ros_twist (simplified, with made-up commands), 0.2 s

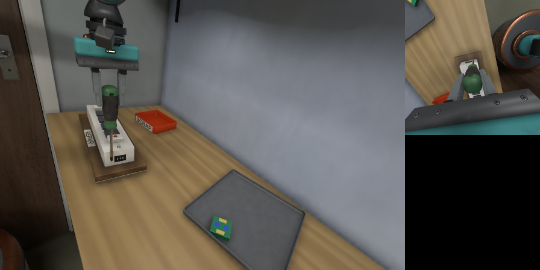R 577 11 230, 0 -1 -100, -98 -20 0, 34. Camera 584 -435 389, 43 78 -45, 90 -39 19

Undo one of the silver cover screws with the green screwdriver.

twist: {linear: {x: -0.009, y: 0.041, z: 0.004}, angular: {x: 0.00, y: 0.00, z: 0.00}}
gripper: {position: 0.032}
